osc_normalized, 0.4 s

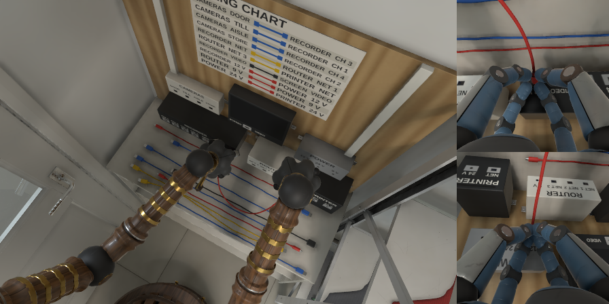R 805 -198 250, 49 4 -87, 56 75 34, 0, tips 0 -9 180, 9 0 180, 1 10 180, -8 1 181. L 798 56 95, 48 -3 -88, -58 74 -34, 14, tips 0 18 178, 17 1 179, 0 -16 178, -16 0 178. Base. Camera 409 -166 1264, 33 17 -93, 48 -88 0

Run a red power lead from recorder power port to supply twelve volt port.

[0.000, -0.001, 0.004, 0.000, 0.000, 0.000, 1.00, 0.000, 0.000, 0.000, 0.000, 0.000, 0.000, 0.000, 0.000, 0.000, 0.000, 0.000, 0.000, -0.014, 0.002, 0.009, 0.000, 0.000, 0.000, 0.72, 0.000, 0.009, -0.003, 0.011, 0.001, -0.001, 0.000, -0.020, -0.001, -0.018, -0.005, 0.002, -0.002, 0.000, 0.001]
